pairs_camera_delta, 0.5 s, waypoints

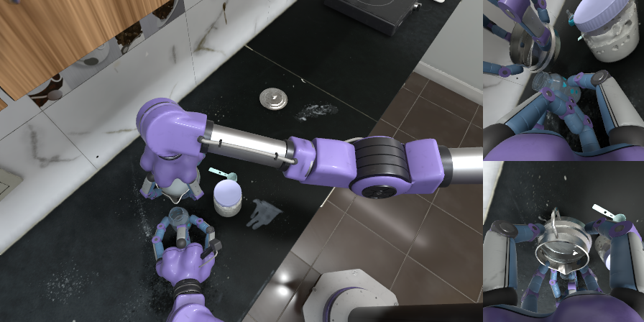R -171 40 745, -14 37 92, 69 70 -18, 98, tips 0 -61 178, 66 1 179, 1 56 179, -59 1 179. L -157 166 769, -20 -62 76, 98 -16 13, 48, tips 0 25 176, -27 0 110, 3 -43 186, 15 0 140. Camera 1671, 4 -47 -88

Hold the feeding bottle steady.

R: position x=+1 y=+4 z=-3 rotation rx=+0.3 ry=+0.0 rz=+0.1 grip=-15 thumb thumb_x=+0 thumb_y=+18 thumb_z=-4 index index_x=-32 index_y=+2 index_z=-8 middle middle_x=-2 middle_y=-29 middle_z=-9 ring ring_x=+31 ring_y=+4 ring_z=-10 | L: position x=+0 y=+0 z=+0 rotation rx=+0.0 ry=+0.1 rz=-0.1 grip=-15 thumb thumb_x=+0 thumb_y=-5 thumb_z=-2 index index_x=+1 index_y=+0 index_z=+4 middle middle_x=-2 middle_y=+8 middle_z=-2 ring ring_x=+6 ring_y=+0 ring_z=-9
